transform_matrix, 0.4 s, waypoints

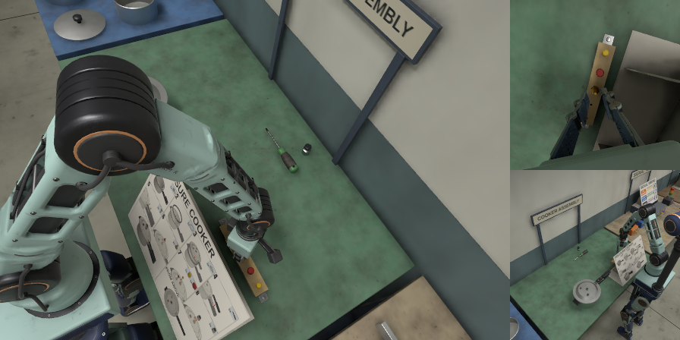R 413 -97 926, -1 0 -100, -87 -49 1, 30. Base. Camera 246 -271 1767, 32 39 -86, 86 -49 10
matrix: 0.490 -0.872 -0.007 0.413 -0.872 -0.490 -0.005 -0.097 0.001 0.009 -1.000 0.926; gripper: 0.030
base: 0.000 0.000 0.000

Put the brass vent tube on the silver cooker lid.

matrix: 0.475 -0.880 -0.001 0.412 -0.880 -0.475 -0.007 -0.098 0.005 0.005 -1.000 0.896
